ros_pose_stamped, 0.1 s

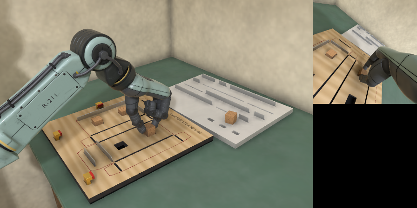R 595 -69 40, -1 0 -100, 98 -19 0, 8, tips 20 37 148, 21 75 150, 8 54 76, -13 51 67. Base. Camera 176 -535 447, 61 63 -48, 70 -72 -5
pose: {position: {x: 0.5952, y: -0.0686, z: 0.0405}, orientation: {x: -0.771, y: -0.637, z: 0.002, w: 0.001}}
gripper: {position: 0.0081}
thumb: {thumb_x: 0.0196, thumb_y: 0.0373, thumb_z: 0.1480}
index: {index_x: 0.0208, index_y: 0.0752, index_z: 0.1498}
middle: {middle_x: 0.0081, middle_y: 0.0538, middle_z: 0.0756}
ring: {ring_x: -0.0135, ring_y: 0.0512, ring_z: 0.0671}
base: {forward: 0.0000, left: 0.0000, turn_left: 0.000}

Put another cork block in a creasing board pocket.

pose: {position: {x: 0.5952, y: -0.0686, z: 0.0384}, orientation: {x: -0.771, y: -0.637, z: 0.002, w: 0.001}}
gripper: {position: 0.0000}
thumb: {thumb_x: 0.0206, thumb_y: 0.0423, thumb_z: 0.1470}
index: {index_x: 0.0218, index_y: 0.0702, index_z: 0.1488}
ring: {ring_x: -0.0134, ring_y: 0.0512, ring_z: 0.0670}
base: {forward: -0.0001, left: 0.0000, turn_left: 0.000}
